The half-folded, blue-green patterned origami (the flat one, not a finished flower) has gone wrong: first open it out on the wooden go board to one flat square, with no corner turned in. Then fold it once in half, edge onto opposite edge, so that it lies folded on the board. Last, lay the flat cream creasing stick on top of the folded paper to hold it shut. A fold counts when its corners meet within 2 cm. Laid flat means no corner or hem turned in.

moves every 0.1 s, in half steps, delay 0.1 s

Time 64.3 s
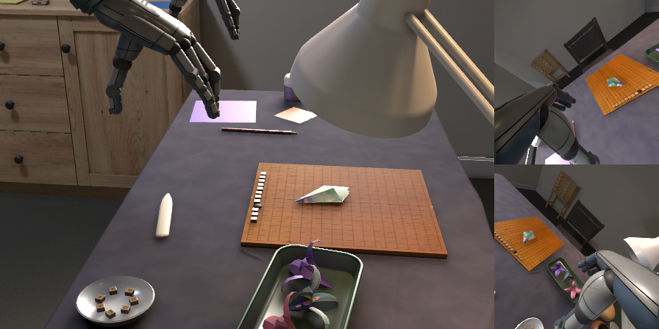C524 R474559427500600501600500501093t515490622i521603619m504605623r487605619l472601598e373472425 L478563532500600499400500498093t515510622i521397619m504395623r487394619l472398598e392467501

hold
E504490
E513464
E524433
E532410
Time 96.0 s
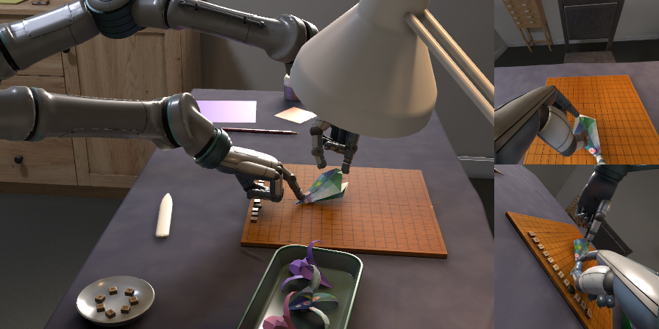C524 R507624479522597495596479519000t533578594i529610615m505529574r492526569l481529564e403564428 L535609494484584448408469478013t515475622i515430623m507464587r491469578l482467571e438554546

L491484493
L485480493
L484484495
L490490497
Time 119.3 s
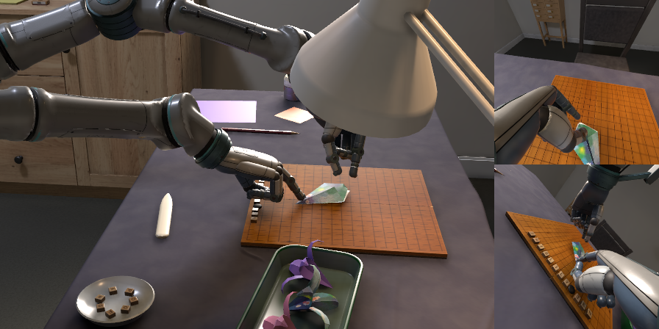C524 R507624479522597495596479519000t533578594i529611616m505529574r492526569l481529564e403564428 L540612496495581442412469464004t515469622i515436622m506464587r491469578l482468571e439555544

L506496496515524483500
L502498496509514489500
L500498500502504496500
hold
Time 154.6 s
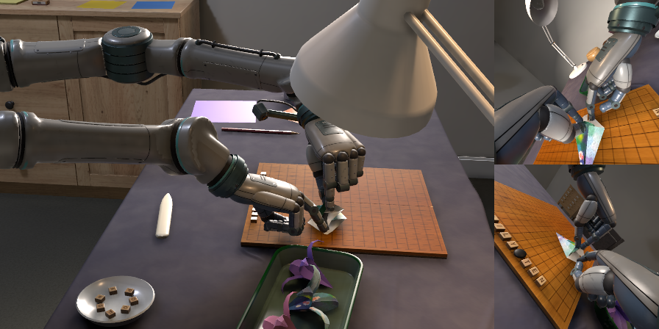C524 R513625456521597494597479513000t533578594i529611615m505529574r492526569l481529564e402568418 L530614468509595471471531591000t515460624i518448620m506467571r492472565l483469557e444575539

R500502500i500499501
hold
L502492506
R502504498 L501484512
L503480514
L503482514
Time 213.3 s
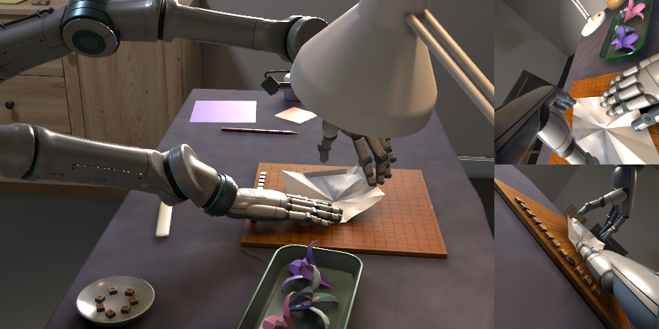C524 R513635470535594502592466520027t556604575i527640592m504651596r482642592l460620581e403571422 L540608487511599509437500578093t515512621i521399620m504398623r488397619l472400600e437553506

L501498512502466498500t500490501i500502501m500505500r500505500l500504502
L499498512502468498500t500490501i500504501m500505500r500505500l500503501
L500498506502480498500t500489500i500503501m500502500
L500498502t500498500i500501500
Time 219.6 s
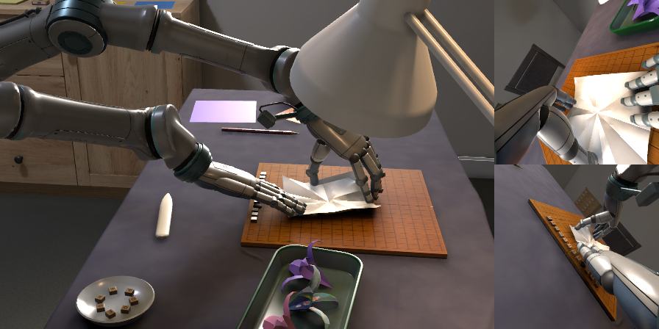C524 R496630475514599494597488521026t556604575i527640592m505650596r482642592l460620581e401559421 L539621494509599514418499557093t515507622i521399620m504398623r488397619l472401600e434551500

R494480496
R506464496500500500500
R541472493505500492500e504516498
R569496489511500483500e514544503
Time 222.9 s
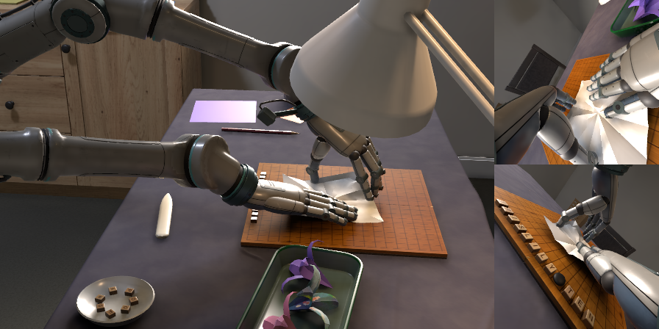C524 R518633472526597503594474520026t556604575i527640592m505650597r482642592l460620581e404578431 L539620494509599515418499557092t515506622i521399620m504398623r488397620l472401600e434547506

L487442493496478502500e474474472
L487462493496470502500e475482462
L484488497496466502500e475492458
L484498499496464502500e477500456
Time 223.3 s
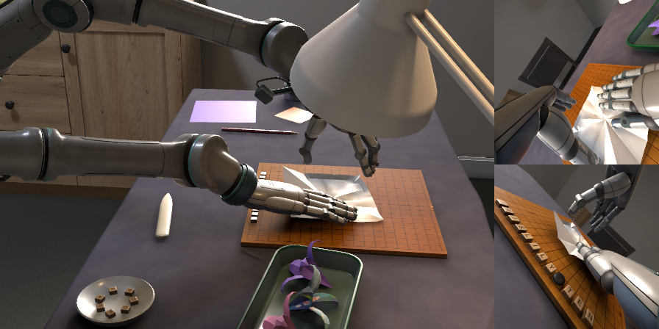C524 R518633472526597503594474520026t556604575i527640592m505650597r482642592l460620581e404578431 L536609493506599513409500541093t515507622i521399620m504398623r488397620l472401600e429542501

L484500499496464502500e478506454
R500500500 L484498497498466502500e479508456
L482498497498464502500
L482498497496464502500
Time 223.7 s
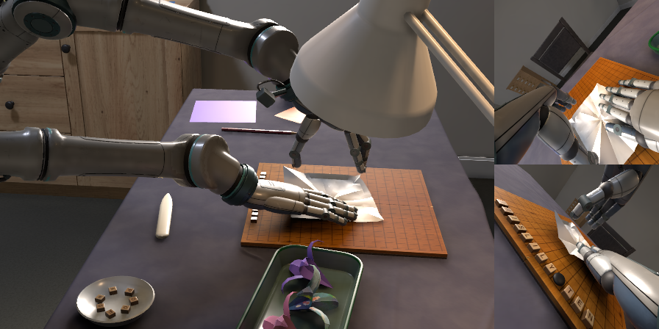C524 R518633472526597502594474520026t556604575i527640592m504650597r482642592l460620581e404578431 L532608493501599511401500515093t515507622i521399620m504398623r488397620l472401600e424542492

L484498497496468500500
L490500499498480500500
hold
hold
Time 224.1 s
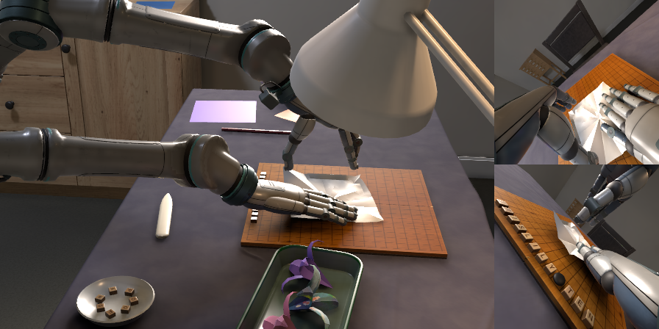C524 R518633472526597503594474520026t556604575i527640592m505650597r482642592l460620581e404578431 L529608493500600508400500496093t515507622i521399620m504398623r488397620l472401600e420545484

hold
hold
L500530500498500498500
L500556502
L500556502498500498500
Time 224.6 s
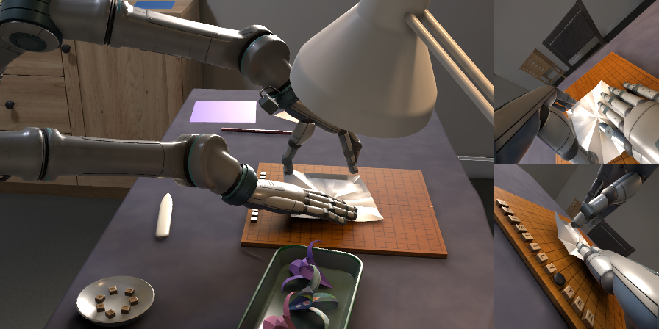C524 R518633472526597502594474520026t556604575i527640592m505650597r482642592l460620581e404578431 L529612493500600508400500496093t515507622i521399620m504398623r488397620l472401600e420545484

L500534502
L500522504
L502516504t500502500i500499500m500498500r500499500l500499499e506502506
L504508506e505498508
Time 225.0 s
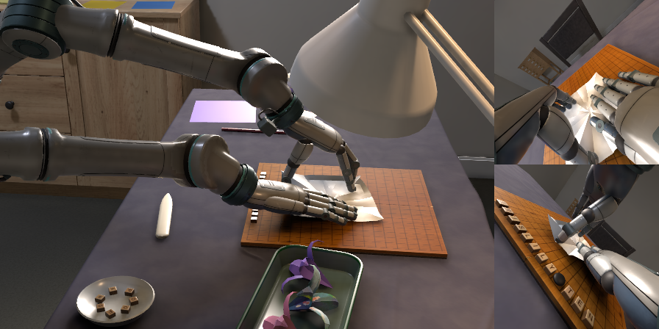C524 R518633472526597502594474520026t556604575i527640592m505650597r482642592l460620581e404578431 L529620493501600507400501496093t515507622i521399620m504398623r488397620l472400600e422548483

L503500508t500503500i500498499m500497500r500498500l500498499e504496506
L501500508
L501500508t500502499i500497499m500497499r500497499l500498499
L501502510m500498499
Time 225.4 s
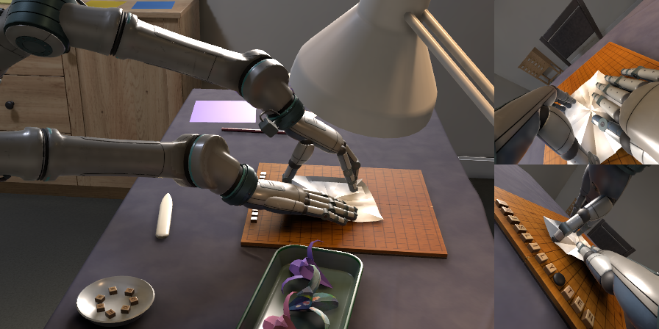C524 R518633472526597502594474520026t556604575i527640592m505650597r482642592l460620581e404578431 L530620495501600507400501496093t515510622i521397619m504395623r487395619l472399598e423547485

L501502510t500503499i500497499m500498499r500497499l500498498
L501500508
L503500508t500503499i500498499m500498499r500498499l500497498
L503500508i500498499m500498499
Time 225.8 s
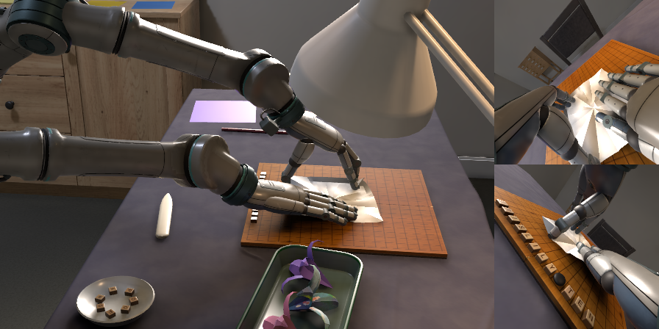C524 R518633472526597502594474520026t556604575i527640592m505650597r482642592l460620581e404578431 L530620497501600507400501496093t515512621i521394618m504393622r487392618l472397597e423547486

L501502508i500499499l500499499
hold
L500500502
hold
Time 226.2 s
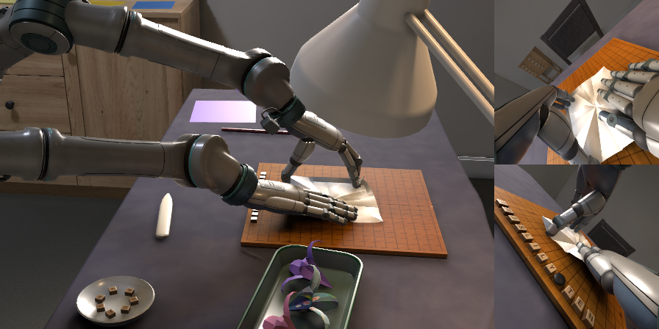C524 R518633472526597502594474520026t556604575i527640592m505650597r482642592l460620581e404578431 L530621498501600507400501496093t515514620i521393617m504391621r487391618l471395596e424547487

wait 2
L502500500t500502499i500498499m500498499r500498499l500498499
L506502498502500500500t500504498i500496498m500496498r500496497l500496497
L506502498t499504498i500496498
L504502498502502502500t500503498i500496497m500496497r500496497l500497497
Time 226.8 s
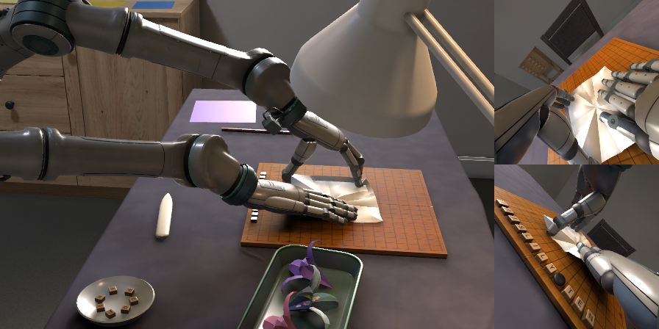C524 R518633472526597502594474520026t556604575i527640592m504650597r482642592l460620581e404578431 L531621498501600508400501496093t515516619i521390616m504388620r487388616l471392594e424548487

L506500498502502500500t498503498
L506502498504502500500t500503498i500496497m500496497r500496498l500497497
L506502498t498503498l500498499
Lt501502499l500498499
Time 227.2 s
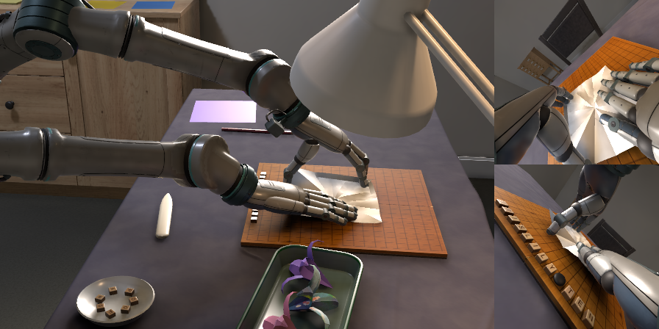C524 R518633472526597502594474520026t556604574i527640592m504650596r482642592l460620581e404578431 L532621498500599510400501497093t514520617i521386612m504384616r487384613l471389591e425549487

L502500500
hold
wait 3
L498478500
R500502500 L496454500
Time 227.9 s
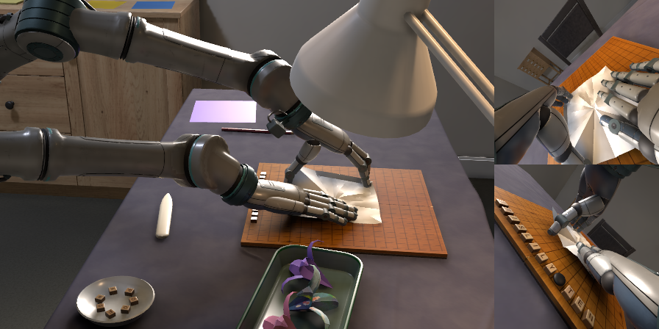C524 R518633472526597502594474520026t556604574i527640592m504650597r482642592l460620581e404578431 L533621498500599510400501497093t515522616i521385612m504383616r487383613l471388590e426550487

R500502500 L496442498502500500500
Rm500499501 L500446498e492482505
R500502500 L502468496
R500502500 Lt500497502i500506504m500506504r500507504l500505504
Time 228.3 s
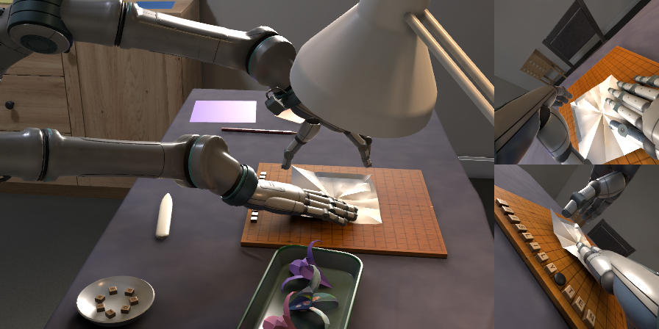C524 R518633472526597503594474520026t556604574i527640592m504651596r482642592l460620581e404578431 L532611498500599511400501497093t515522616i521385612m504383616r487383613l471388590e423546487

Rm500498501 L502500496498502500500t500488506i500512507m500512507r500513507l500511508
L502500494498506500500i500512507m500512506r500513506l500511508
Rm500498502 L504500494496506500500i500511505m500512503r500511503l501509506
Ri499500500m500498503 L504500496496506500500i500504502m500504501r500505501l501503502
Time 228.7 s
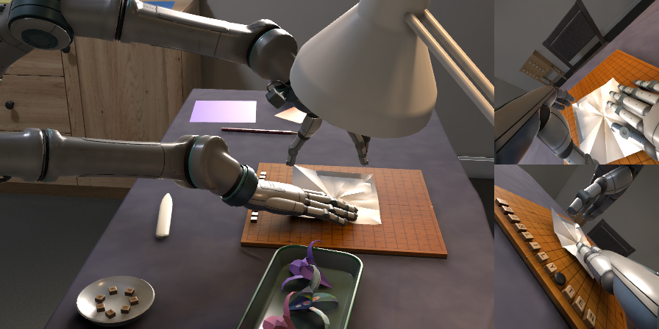C524 R518633472526596503594474520026t556604574i527640592m504650596r482642592l460620581e404578431 L532609497500600510400500498093t515515620i521393617m504391621r487392618l471395596e423545488

L502502496498506500500t500498500i500503501m500504500r500503500l500502501
L502502494498506500500l500501501
L502502494496504500500t500498500m500502500
L504502494496504500500i500501500
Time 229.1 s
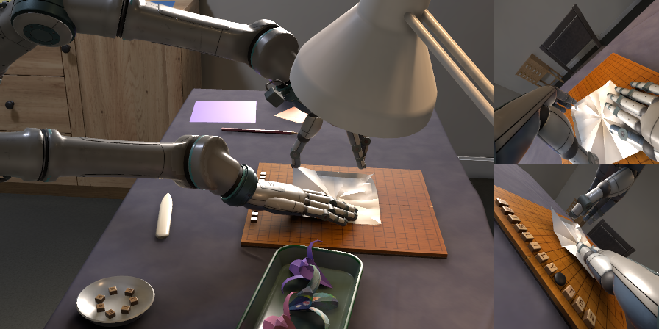C524 R518633472526596503594474520026t556604574i526640592m504650596r482642592l460620581e404578431 L533609496501600508400501504093t515508622i521400620m504400622r487400619l472401600e424544489

L504502494498506500500t500497501i499500500
Rm500498503 L502506496498506500500t500492502i500502501m500502501
L500524498t500498500i500499500m500500501
L500542500t500501499
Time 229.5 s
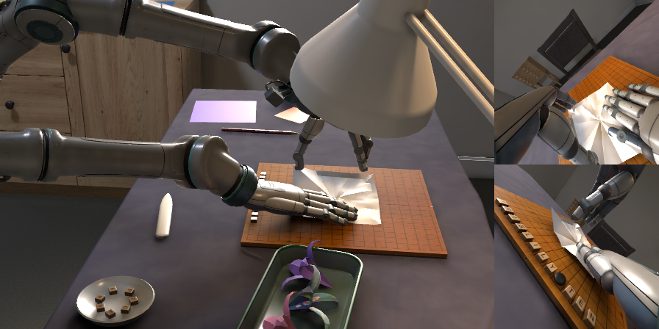C524 R518633472526596503594474520026t556604574i526640592m504650596r482642592l460620581e404578431 L534610494501600506400501507089t515505623i521401620m504401623r487400619l472402600e425544491

L502546500t500496500i500502501m500502500
L502538502t500502499i500501500m500498499
Rm500497503 L500524504t500501499m500499499
L499514508
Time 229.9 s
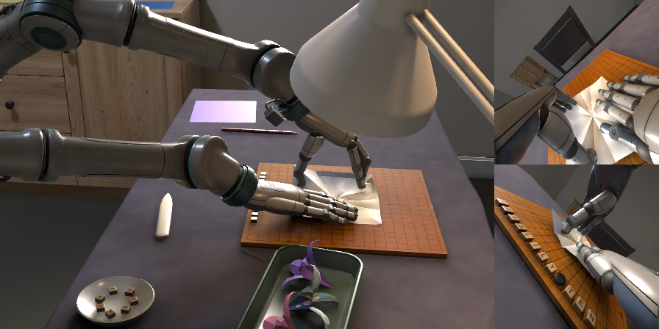C524 R518633472527596503594474520026t556604574i526640592m504650596r482642592l460620581e404578431 L534618494501600505400501508085t515502623i521402621m504401623r487400619l472402600e427547491

L501508510t500501500
L503504512
L503500512
L501500512
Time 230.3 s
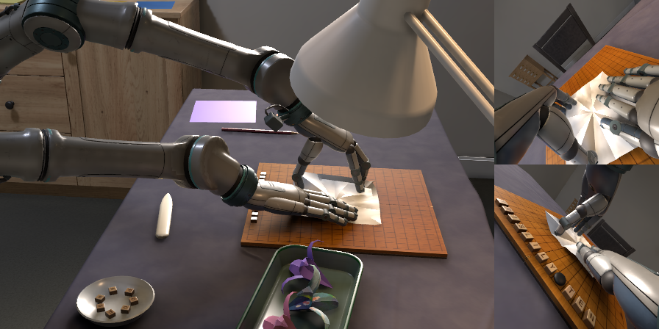C524 R518633472526596503594474520026t556604574i526640592m504650596r482642592l460620581e404578431 L534620496501600505400501508089t515505622i521402621m504400623r487400619l472402600e427547492

Rm501497504 L501500512
L501500512
L501500512
L501502512
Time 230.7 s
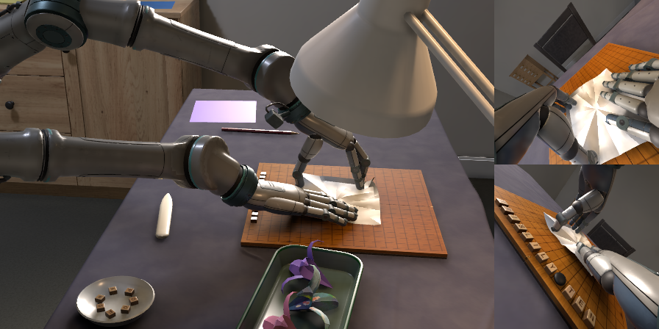C524 R518633472526596503594474520026t556604574i526640592m504650597r482642592l460620581e404578431 L534620499502600505400501508089t515505622i521402621m504400623r487400619l472402600e428546493

L501502508e503494512
Le501494508
hold
hold
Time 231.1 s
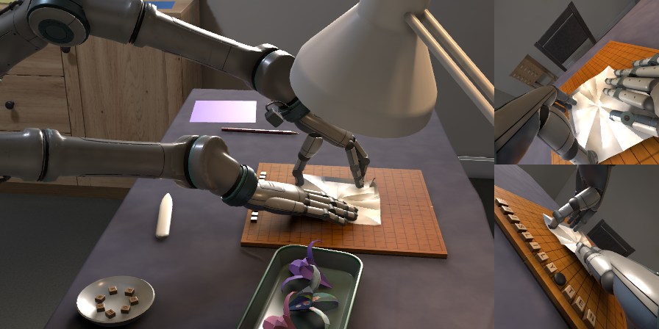C524 R518633472527596503594473520026t556604574i526640592m504650597r482642592l460620581e404578431 L534620501502600505400501508089t515505622i521402621m504400623r487400619l472402600e428545495

hold
L502476500
R498500500 L502450502498502498500
R496480500m500496504 L504428502493508491500
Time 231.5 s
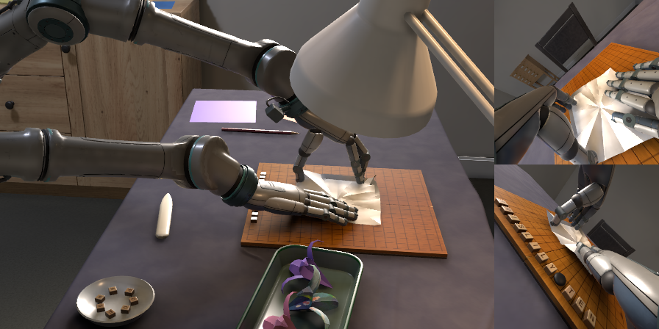C524 R518633472527596503594473520026t556604574i526640592m505650597r482642592l460620581e404578431 L534616501502600505400501508089t515505622i521402621m504400622r487400619l472402600e428545495

R492458503 L508416501487514487500
R474442522497510508500m499500500 L523414494485516481500e492456552
R457444537497518512500m500503497 L533422489486516479500
R468464530497512508500m500503497 L525452492491510485500
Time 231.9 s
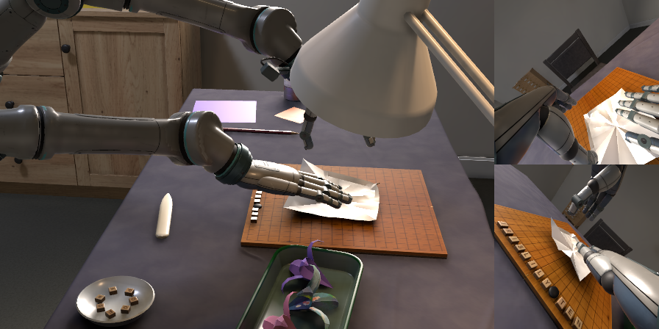C524 R515626473524597501595476518025t556604574i526640592m504647600r482642592l460620581e404571430 L537601500511599497402512516089t515505622i521402621m504400622r487400619l472402600e425536502

hold
hold
hold
hold
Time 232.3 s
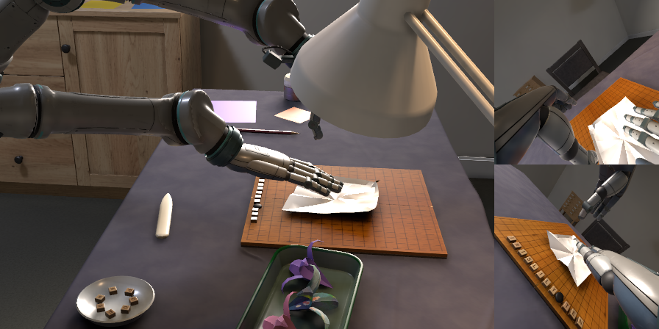C524 R511621477521598499597479513026t556604574i526640592m504650597r482642592l460620581e403565431 L540595498517598493404518520089t515505622i521402621m504400622r487400619l472402600e426534505

hold
Li500499500
Lt517490502i501493498m500497500r500499500
Lt544467497i502478490m500485497r499491497l499498499
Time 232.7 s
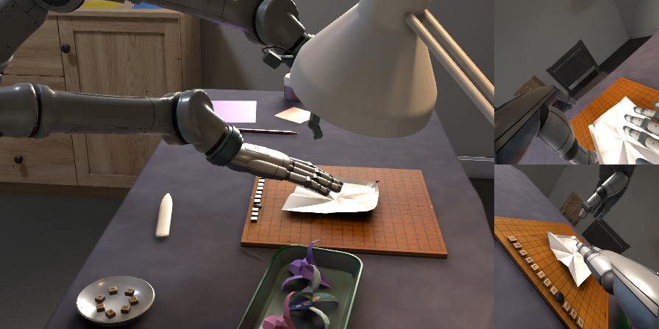C524 R511621477521598499597479513026t556604574i526640592m504650597r482642592l460620581e403565431 L540595499517598493404518520089t516504622i521401620m504400622r487400619l472402600e426534505

Lt556439481i504470483m500465488r498479491l496494496
Lt538421462i505469476m501459479r497470483l492484488
Lt498421454i503481483m501473483r496472481l491483485
Lt485450468i502492491m501490491l493485485
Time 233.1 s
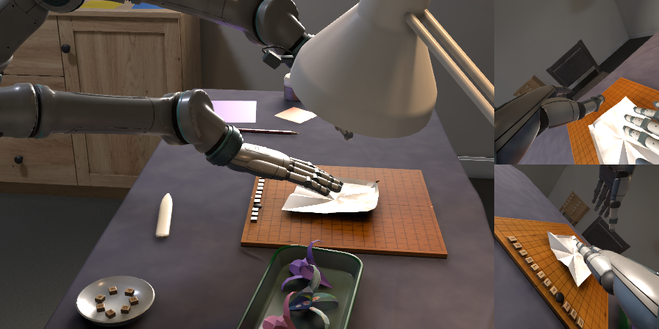C524 R511621477521598499597479513026t556604574i526640592m504650597r482642592l460620581e403565431 L540595499517598493404518520064t575448606i525371604m504367612r485380611l468394596e426534505

Lt480477487i500496496m500493493r498491491l497495495
Lt492498501i497508508m499500501r500497496l499498497
Lt494513510i491535524m499530518r501517513l500506506
Lt489528513i492566527m500584515r503563521l503534519
